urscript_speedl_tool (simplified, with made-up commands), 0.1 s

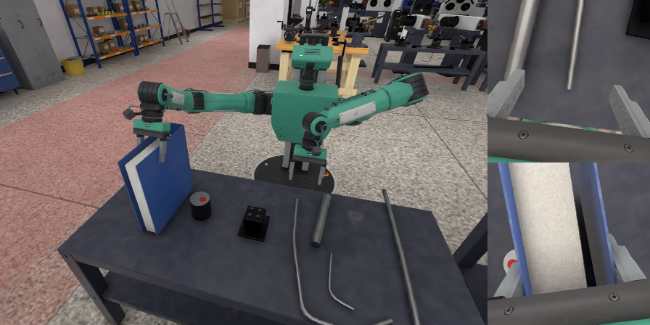R -313 463 696, -11 93 -36, -96 0 29, 71. L 229 572 715, -6 98 -20, -96 -1 27, 94. Camera 1317, 0 57 82, 100 0 0

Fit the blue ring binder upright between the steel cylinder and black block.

right: speedl(in_tool([0.009, 0.001, -0.018, 0.00, 0.00, 0.00]), a=5)
right: rq_move(113)
left: speedl(in_tool([0.000, 0.000, 0.000, 0.00, 0.00, 0.00]), a=5)
left: rq_move(37)
